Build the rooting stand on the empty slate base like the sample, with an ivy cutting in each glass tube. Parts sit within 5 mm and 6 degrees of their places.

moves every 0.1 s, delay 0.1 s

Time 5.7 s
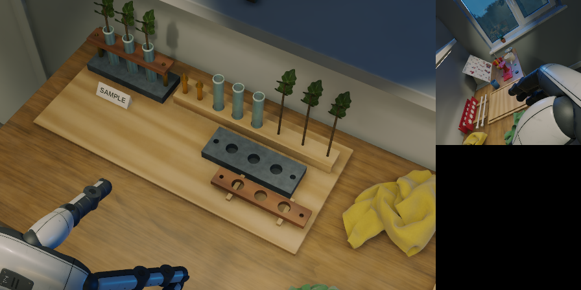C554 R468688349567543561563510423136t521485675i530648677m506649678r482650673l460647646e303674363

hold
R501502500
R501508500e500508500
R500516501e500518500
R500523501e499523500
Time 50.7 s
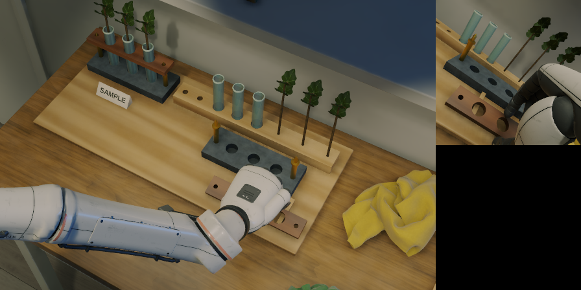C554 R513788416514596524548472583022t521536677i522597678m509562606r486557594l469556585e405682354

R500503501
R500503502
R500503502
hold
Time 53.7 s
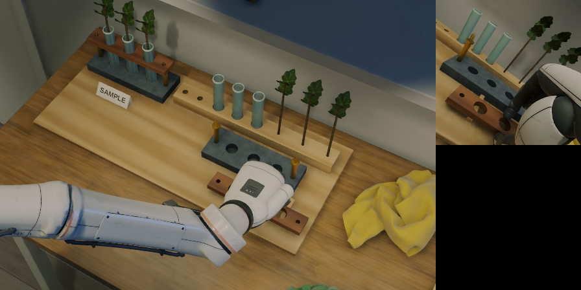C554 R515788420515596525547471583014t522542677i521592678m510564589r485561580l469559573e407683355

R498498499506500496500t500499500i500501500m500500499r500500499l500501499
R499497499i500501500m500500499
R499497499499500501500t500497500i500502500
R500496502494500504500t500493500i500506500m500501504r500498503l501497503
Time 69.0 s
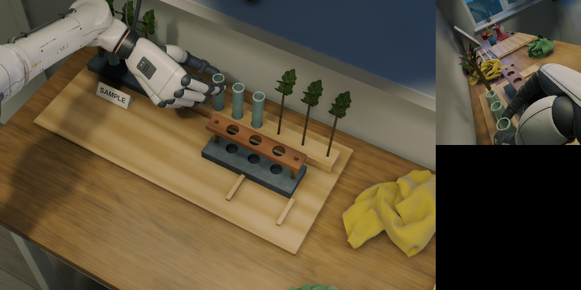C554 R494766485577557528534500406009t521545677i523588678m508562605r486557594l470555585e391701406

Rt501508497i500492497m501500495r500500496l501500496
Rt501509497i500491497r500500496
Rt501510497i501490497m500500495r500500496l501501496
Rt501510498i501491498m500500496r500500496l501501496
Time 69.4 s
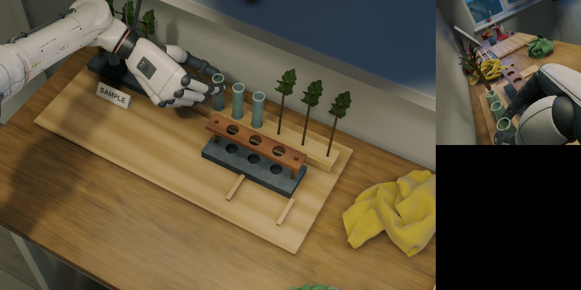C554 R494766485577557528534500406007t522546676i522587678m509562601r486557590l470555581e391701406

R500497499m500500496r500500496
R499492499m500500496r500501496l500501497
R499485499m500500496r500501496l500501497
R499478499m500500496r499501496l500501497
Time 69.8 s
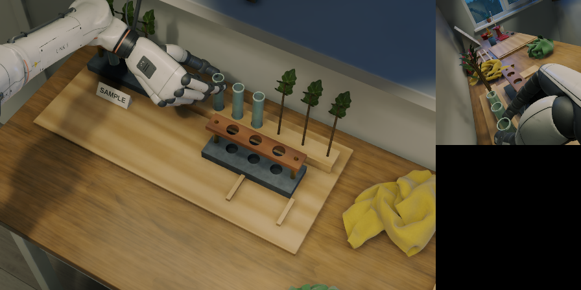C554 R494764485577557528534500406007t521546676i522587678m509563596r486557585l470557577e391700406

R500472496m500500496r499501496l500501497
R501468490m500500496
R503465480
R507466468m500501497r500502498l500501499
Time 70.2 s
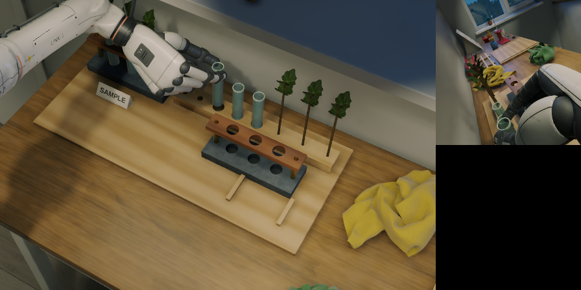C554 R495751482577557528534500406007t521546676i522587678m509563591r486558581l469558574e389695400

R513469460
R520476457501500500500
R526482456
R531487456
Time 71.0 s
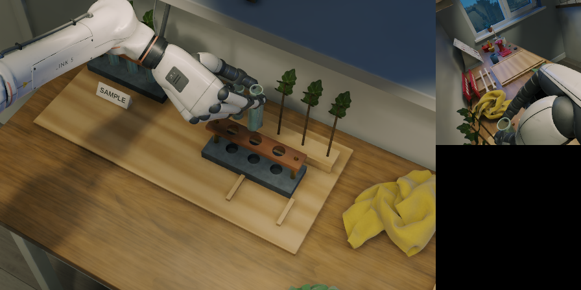C554 R517737448577557529535501406008t521546676i522587678m509564589r486560580l469559573e391682379

R522506483
R514507490500501500500
R507506495
R502502498500500500500
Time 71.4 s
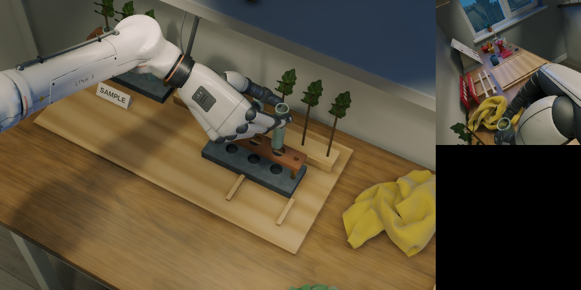C554 R526740442577557529534502406008t521546676i522587678m509564589r486560580l469559573e394683379

hold
hold
R499499500
R499500500
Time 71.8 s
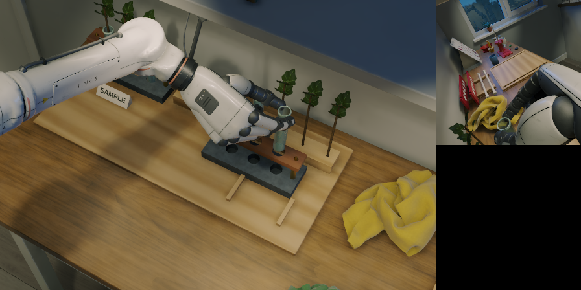C554 R526740441577557529535501406008t521546676i522587678m509564589r486560580l469559573e394683379

R498502500499500499500
R497505499498500498500t500509498r499501499
R498508500
R499512500499500499500
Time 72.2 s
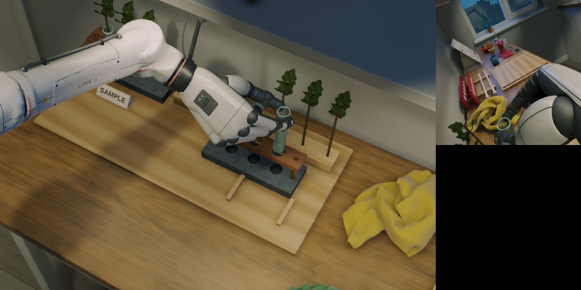C554 R525742441578557528535499406008t521546676i522587678m509564589r486560580l469559573e395684379

R499518499
R499523499
R499526499
R499526499
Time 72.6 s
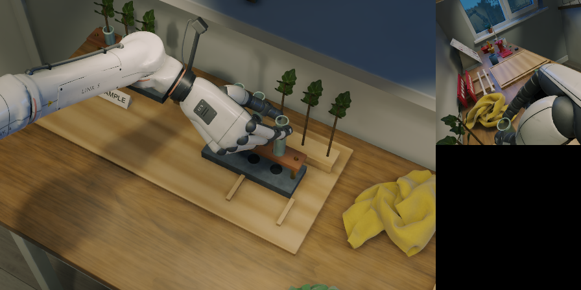C554 R526751442578556528535498406008t521546676i522587678m509564589r485560579l469559573e396686382

R498522499
R498518498
R499513499
R499511499500500501500
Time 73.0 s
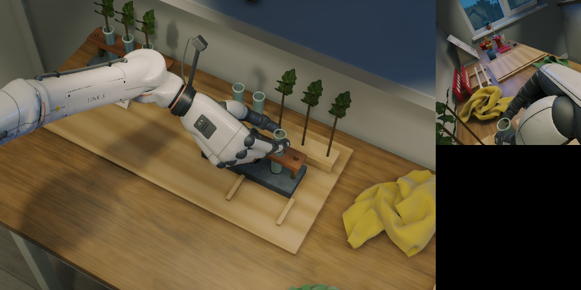C554 R525761442578556528535498406008t521546676i522587678m509564589r485560579l469559573e398687384

R499509499
R499506499
R499503499
hold
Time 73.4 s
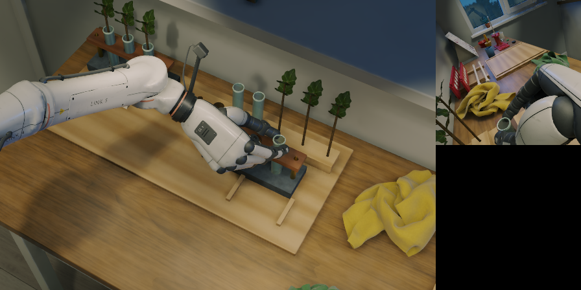C554 R525764442578556528535499406008t521546676i522587678m509564589r485560579l469559573e399688384

hold
R499500499t500505498i501494498
Rt500501500i500499500
Rt500499500i500501500
Rt500499500i500502500
Rt500498500i500502500
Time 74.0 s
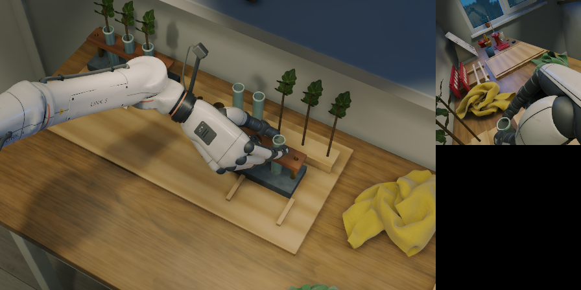C554 R525765442577557528535498406010t521545677i522589678m509564589r485560579l469559573e399688384

Rt500497500i499502500
Rt500493500i499507500m500498504r500499502l501498503
Rt500492500i499508500m500499506r500499505l501497504
Rm500496508r501496507l501497508
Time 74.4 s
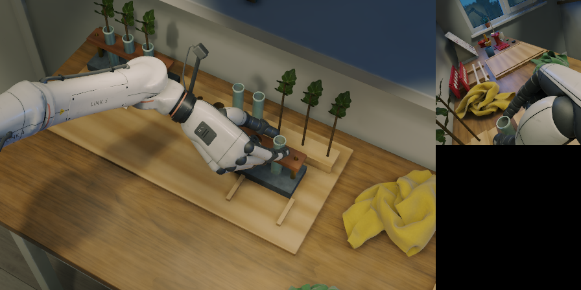C554 R525765442577557528535498406019t521538677i521595678m509562592r485559582l469557575e399688384

Rm500500509r500498508l500500505
R499498499r500500506l501500504
R496496498m500501506r500500506l501500502
R492494497r500500503l500500502
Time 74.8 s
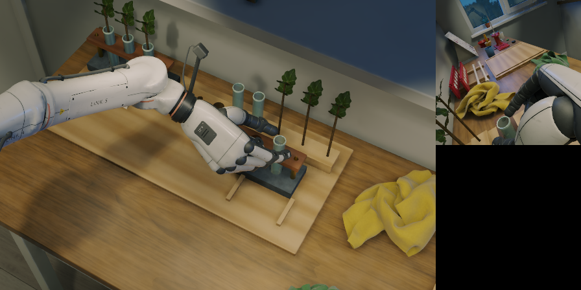C554 R525764441577557528535498406023t521535676i521598678m509561601r486558590l470556581e398688384

R485489497m500500503r500500503l500500502
R479486500m499501503r500500502l500500502
R473486510
R470488521500501501500l501499502
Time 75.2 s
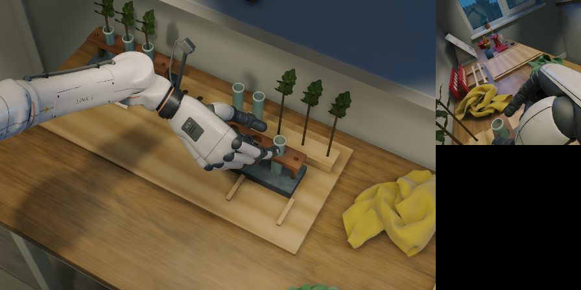C554 R516759443578557528535499406023t521535676i521599678m509562605r486557594l469556583e393684382

R469491533500501502500
R470495540500501503500
R473498543
R477500543
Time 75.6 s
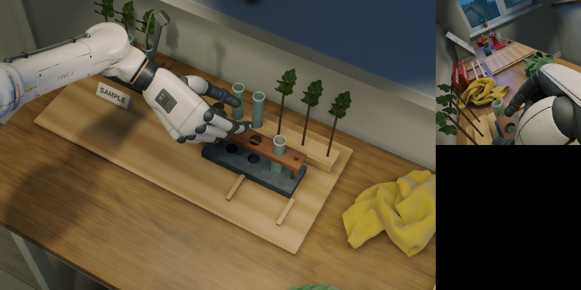C554 R503757459576559526533499406023t521535676i521599678m509562605r486557594l470555585e390687389

R481502539500499501500
R486503531
R492502521
R496502513
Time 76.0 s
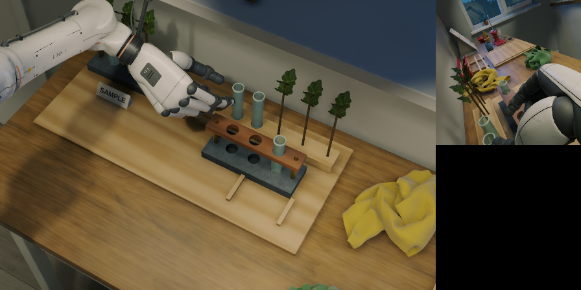C554 R497758473576560526533499406023t521535676i521599678m509562605r486557594l470555585e390693398

R498501507
hold
hold
hold
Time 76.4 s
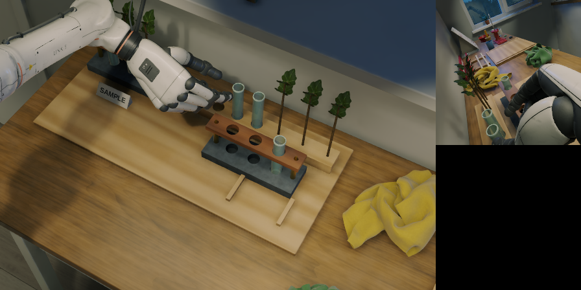C554 R497759475575560527534500406023t521535676i521599678m509562605r486557594l470555585e390694399

hold
hold
R501500499
Ri500499500
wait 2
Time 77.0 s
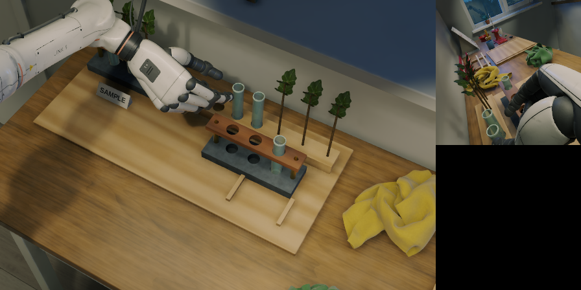C554 R497759475575560527534500406023t521535676i521599678m508562605r486557594l470555585e390694399

R502501500
R505503501
R510507503501500500500
R512509504i500499499
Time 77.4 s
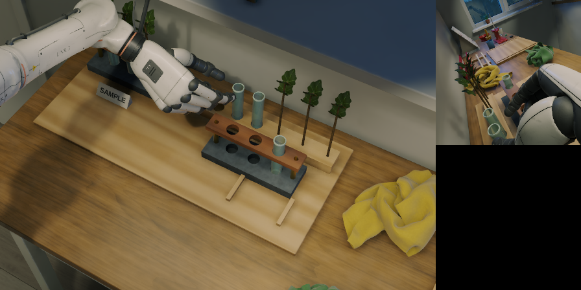C554 R500761476575560527534500406023t521535676i522599678m508562605r486557594l470555585e392696400

R512510503
R511508503
R508505502
R505503501t500502500i500499500
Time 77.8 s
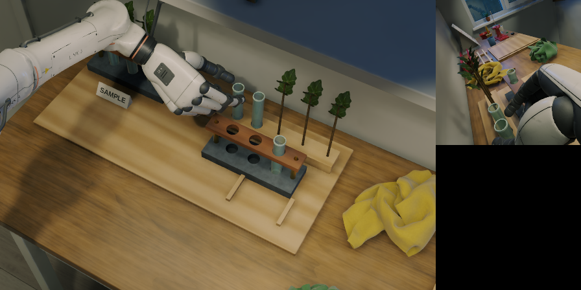C554 R504765478575560527534500406023t521535676i522598678m508562605r486557594l470555585e395700403

R502501500t500505500i500497500
R501501500
Rt500504500i500497500
Rt500504500i500497500
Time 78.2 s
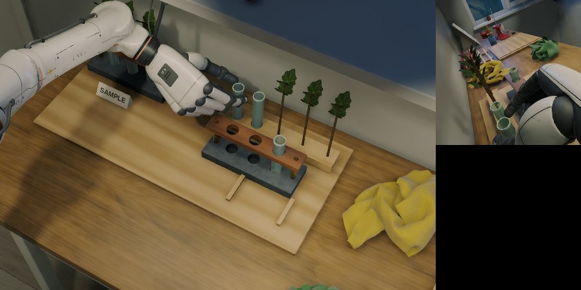C554 R505766478575560527534500406017t521540676i522596678m508562605r486557594l470555585e395700404

Rt500504500i500497500
Rt500504500i500497500
Rt500503500i500497500
Rt500504500i500497500
Ri500497500
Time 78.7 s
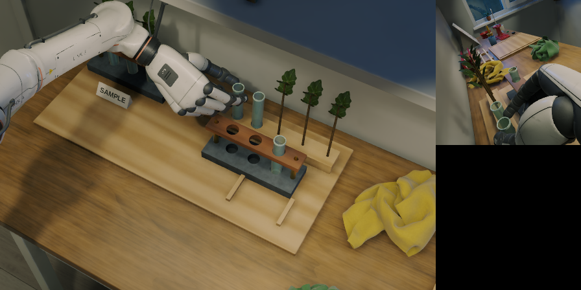C554 R505766478575560528534500406010t521546676i522592678m508562605r486557594l470555585e395700404

Rt500504500i500496500m499500500
Rt500499500i500501500
Rt500503499i500497499m500500499r500500499l500500499
R500498499t500507498i500494498m501500496r500500496l501501497
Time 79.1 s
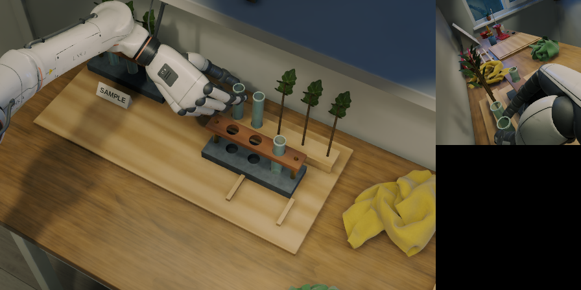C554 R505766478575560528534500406009t521547677i523591678m508562605r486557594l470555585e395700404

R500494499t501510497i500491497m501500495l501501496
R500488499i500492498m501500495r500500496l501501496
R499480499m500500495r500500496l501501496
R499474498m500500496r500500496
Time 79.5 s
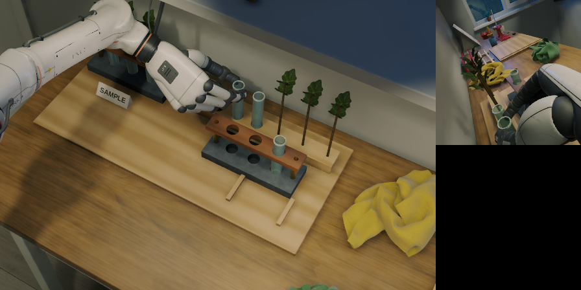C554 R505761478575560527534500406006t521549676i522590678m509562599r486557589l470557580e395699403

R500468493m500500496r500501496l500501497
R501465486t501507498i501491498m500500496r500501496l500501497
R503465475
R506466464500500499500m500500496r499501496l500501497
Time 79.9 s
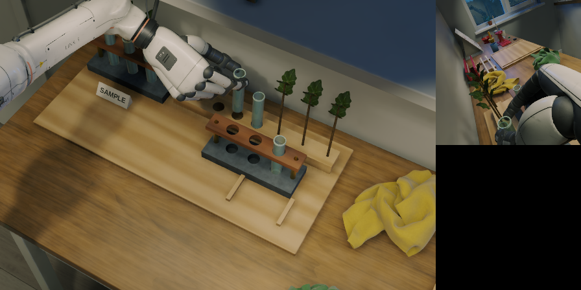C554 R506747472575560528534500406006t521549676i522590678m509562594r486558584l470558576e393693396

R510474457m500500496r499501496l500501497
R511483457
R512493462m500501497r500502498l500501498
R511499471
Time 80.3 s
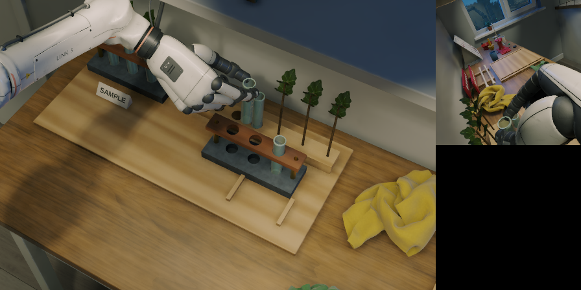C554 R511739454576559528535500406006t521548676i522590678m509563590r486559580l469559573e390684383

R508503481
R505504488m500501500r499502499
hold
R500501498499501499500
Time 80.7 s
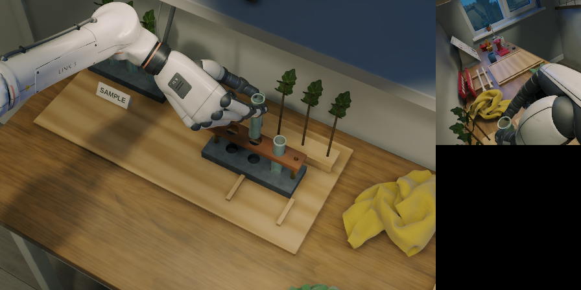C554 R514740449576559528535500406007t521548676i522590678m509564589r485561579l469560572e390683380

R499499499
hold
hold
hold
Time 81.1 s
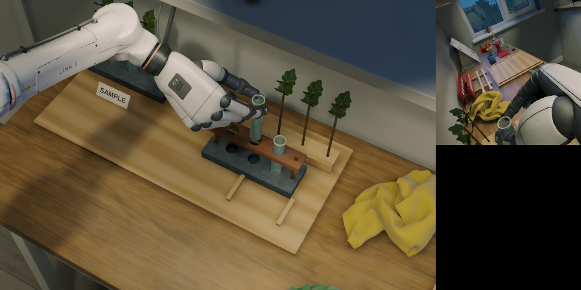C554 R514740449576559527534499406007t521548676i522590678m509564589r485561579l469560572e390683381

R499502500499500500500
R499504500498500500500
R499508500
R499511499
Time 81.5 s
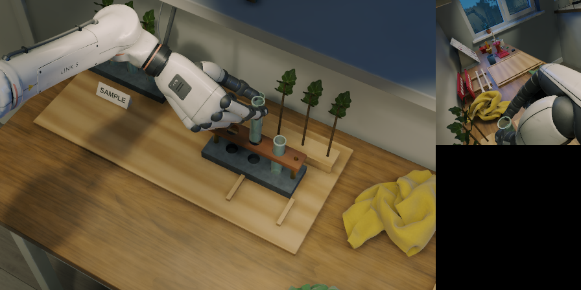C554 R514743449576559526534497406007t521548676i522590678m509564589r485561579l469560572e391684382

R499517499
R499522499
R499527499
R499526499
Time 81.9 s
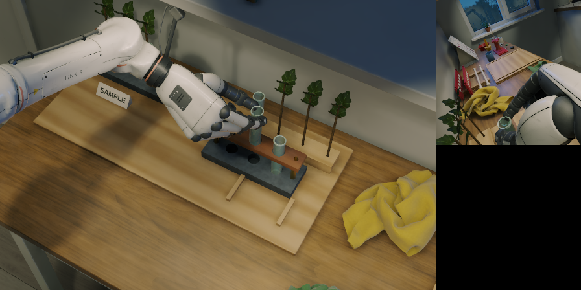C554 R514752449576559526534497406007t521548676i522590678m509564589r485561579l469560572e392685384

R499522499
R499517499
R499513498
R499511499t500507498
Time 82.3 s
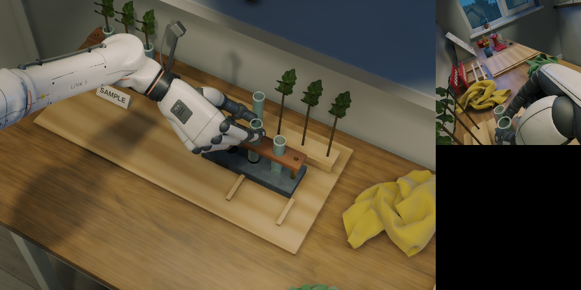C554 R513761449576559526534497406007t521548676i522590678m509564589r485561579l469560572e394687386

R499509499
R499507499
R499504499
hold
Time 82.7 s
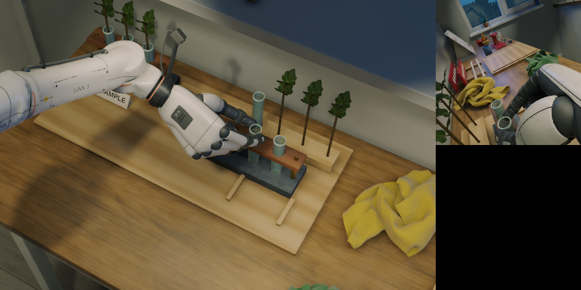C554 R513764449576559526534497406007t521548676i522590678m509564589r485561579l469560572e395688387

R499500498499500501500
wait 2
Rt500505499i501494498
R499499499t500502500i500498500
Rt500499500i500501500
Rt500499500i500501500
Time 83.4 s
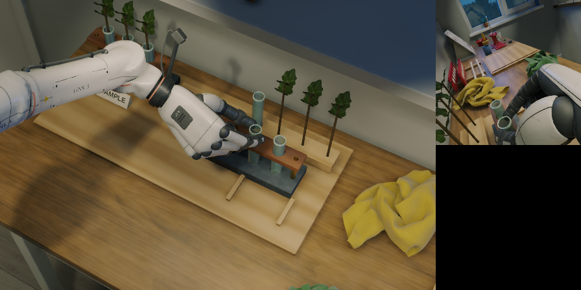C554 R513764449576560525534497406008t521548676i522591678m509564589r485561579l469560572e395688387

Rt500498500i500502500
Rt500498500i500502500
Rt500492500i500506500m500499502r500499502l500499502
Rt500490500i500506500m500501505
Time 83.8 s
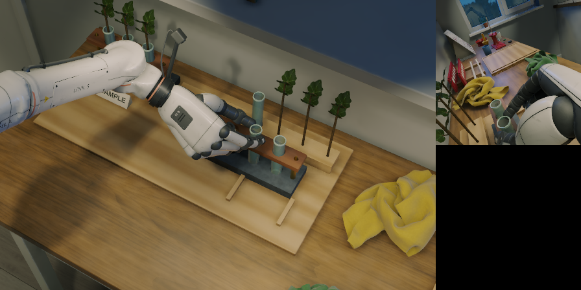C554 R513764449576560525534497406013t521544676i522594678m509564589r485561580l469560572e395688387

Ri500504500m500498509r500497508l501497507
Rm499500508r500498505l502496506
R499498499t501498500m499500506r500498509l501498507
R496496498m499501505r500499507l500500504
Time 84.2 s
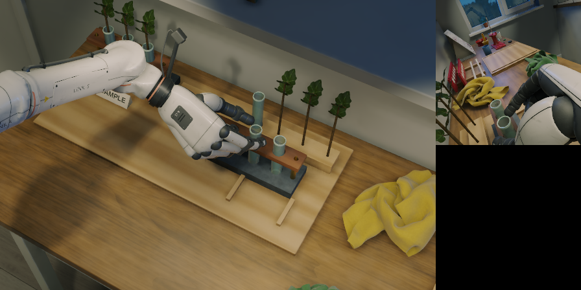C554 R513764449576560525534497406023t521536676i522598678m509563599r486558587l469555579e395688387

R491493497m500500503r500499506l500501504
R486488497m500500503r500500503
R484484500501499501500m500500503l501500502
R486483509501498502500l501499501
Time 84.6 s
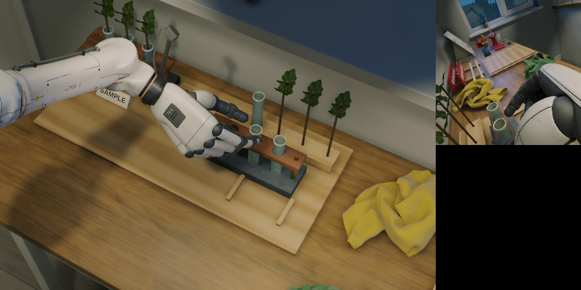C554 R508760449575560526535498406024t522536676i522598678m509563603r486557593l469556583e391685384

R489485519500498503500m500499502l501499501
R494490530500499504500m500499502
R498494536501499503500
R503500532
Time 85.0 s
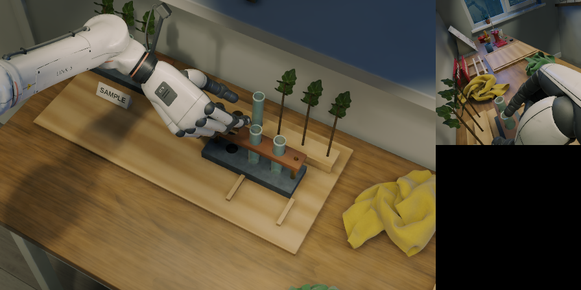C554 R505755461572564528536500407023t522536676i522598678m509562605r486557594l470555584e391687389

R506504524
R507506514
R506505506
R504502501
